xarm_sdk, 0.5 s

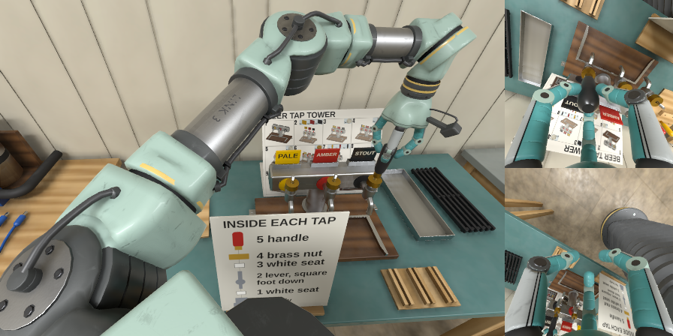R 396 -260 369, 0 0 -100, -79 62 0, 35, tips 0 -25 147, 22 13 147, -22 13 146. L 632 149 309, 0 0 -100, -98 -19 0, 26, tips 0 20 146, 19 -10 146, -18 -11 147. Base. Head 45 42. Camera 86 58 669, 52 53 -67, 71 -71 0
right.set_servo_cartesian([396.3, -260.0, 369.2, -179.9, 0.2, -128.0])
right.set_gripper_position(212)
right.move_thumb(0.0, -25.4, 147.0)
right.move_index(22.3, 12.9, 146.9)
right.move_middle(-22.3, 13.1, 146.5)
left.set_servo_cartesian([632.3, 149.1, 309.4, 179.8, 0.0, -79.0])
left.set_gripper_position(154)
left.move_thumb(0.0, 20.4, 146.3)
left.move_index(18.7, -10.5, 146.1)
left.move_middle(-18.0, -10.6, 146.7)
base.move(0.0, 0.0, 0.0)
head.move(44.9, 41.9)

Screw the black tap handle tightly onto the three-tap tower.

right.set_servo_cartesian([396.2, -260.2, 369.2, -179.9, 0.2, -128.0])
right.move_thumb(0.0, -25.5, 147.0)
right.move_index(22.3, 13.1, 146.9)
right.move_middle(-22.7, 13.5, 146.7)
left.set_servo_cartesian([632.7, 148.2, 310.4, 179.7, 0.1, -71.7])
left.set_gripper_position(166)
left.move_thumb(0.0, 22.7, 146.4)
left.move_index(19.9, -11.7, 146.3)
left.move_middle(-19.2, -11.8, 146.9)
